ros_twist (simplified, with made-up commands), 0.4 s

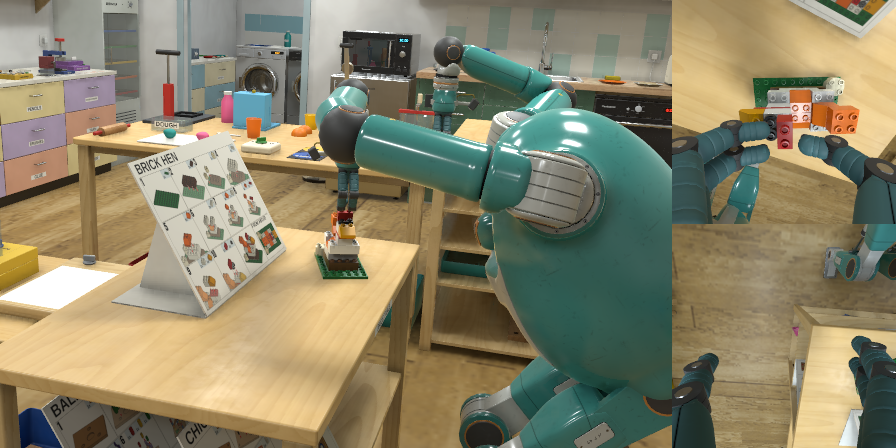R 248 -461 944, 0 1 -100, 0 100 1, 126, tips 0 -75 146, 12 74 147, -12 74 147. L 441 -144 858, 1 -1 -100, 20 -98 1, 24, tips 0 21 130, 12 -20 130, -12 -20 130. Base. Camera 286 1335 1251, 11 -95 -28, -99 -13 5

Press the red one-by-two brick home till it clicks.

right_twist: {linear: {x: 0.000, y: 0.000, z: 0.000}, angular: {x: 0.00, y: 0.00, z: 0.00}}
right_gripper: {position: 0.126}
right_thumb: {thumb_x: 0.000, thumb_y: 0.000, thumb_z: 0.000}
right_index: {index_x: 0.000, index_y: 0.000, index_z: 0.000}
right_middle: {middle_x: 0.000, middle_y: 0.000, middle_z: 0.000}
left_twist: {linear: {x: 0.020, y: 0.003, z: 0.000}, angular: {x: 0.00, y: 0.00, z: -1.33}}
left_gripper: {position: 0.024}
left_thumb: {thumb_x: 0.000, thumb_y: 0.000, thumb_z: 0.000}
left_index: {index_x: 0.000, index_y: 0.000, index_z: 0.000}
left_middle: {middle_x: 0.000, middle_y: 0.000, middle_z: 0.000}
cmd_vel: {linear: {x: 0.000, y: 0.000}, angular: {z: 0.000}}
